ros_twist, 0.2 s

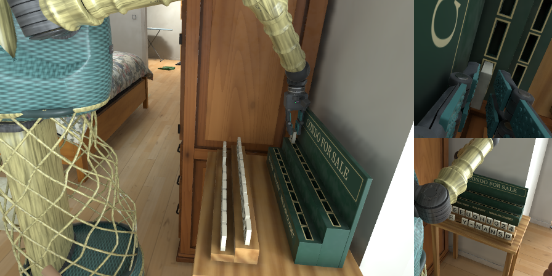R 902 -97 180, 11 -3 -99, -98 18 -12, 20. Base. Camera 405 -1099 581, 13 91 -40, 99 -12 6

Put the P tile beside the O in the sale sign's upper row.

twist: {linear: {x: -0.018, y: -0.004, z: 0.087}, angular: {x: 0.00, y: 0.00, z: 0.00}}
gripper: {position: 0.020}
cmd_vel: {linear: {x: 0.000, y: 0.000}, angular: {z: 0.00}}
